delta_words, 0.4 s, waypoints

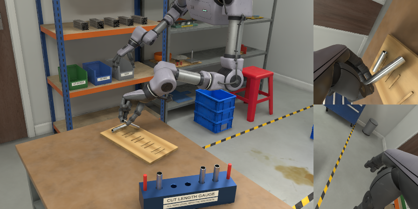R -186 568 1821, 0 100 0, -94 0 -35, 96, tips 15 -12 123, 26 105 124, 5 106 125, -16 106 122, -40 102 103. L -108 556 1083, -41 81 -42, 72 0 -69, 10, tips 15 -34 124, 22 -59 125, 5 -59 125, -12 -42 56, -28 -39 51. Base. Camera 631, 1 41 91, 100 -2 0

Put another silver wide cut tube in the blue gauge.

R right 0 L right 36 up 40 near 27 tipnear 13 ccw 5 tipleft 9 close 10t502482494i499508497m500510495r500500500l500500500 B500500500
